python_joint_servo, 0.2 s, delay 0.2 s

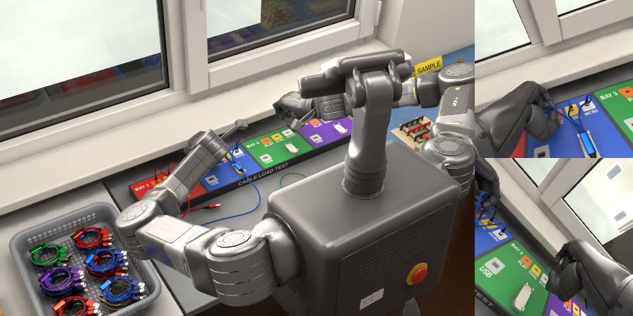R joints 88 57 -106 101 22 -39 72, 598 -273 88, 32 -5 -95, 93 19 31, 5, tips 18 32 107, 18 62 108, 6 43 74, -10 40 66, -21 39 59. L joints 66 12 -77 74 25 -53 82, 623 -53 41, 13 -36 -92, -99 -8 -11, 0, tips 17 -38 107, 19 -54 109, 6 -45 63, -10 -43 56, -22 -42 51. Torso joints 243. Base. Camera -482 551 1160, 64 -39 -67, -52 -85 0
right.servo_j([1.538, 0.987, -1.849, 1.759, 0.389, -0.683, 1.253])
right.gripper.move(0.005)
right.move_thumb(0.018, 0.032, 0.107)
right.move_index(0.018, 0.062, 0.108)
right.move_middle(0.006, 0.043, 0.074)
right.move_ring(-0.010, 0.040, 0.066)
right.move_little(-0.021, 0.039, 0.059)
left.servo_j([1.149, 0.213, -1.342, 1.284, 0.436, -0.929, 1.438])
left.gripper.move(0.000)
left.move_thumb(0.017, -0.038, 0.107)
left.move_index(0.019, -0.054, 0.109)
left.move_middle(0.006, -0.045, 0.063)
left.move_ring(-0.010, -0.043, 0.056)
left.move_little(-0.022, -0.042, 0.051)
torso.move(0.243)
base.move(0.000, 0.000, 0.000)

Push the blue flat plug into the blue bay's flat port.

right.servo_j([1.539, 0.988, -1.849, 1.761, 0.389, -0.684, 1.253])
left.servo_j([1.149, 0.216, -1.338, 1.295, 0.437, -0.935, 1.439])
left.move_thumb(0.022, -0.065, 0.084)
left.move_index(0.025, -0.028, 0.085)
left.move_middle(0.006, -0.044, 0.064)
left.move_ring(-0.011, -0.043, 0.057)
left.move_little(-0.021, -0.041, 0.051)
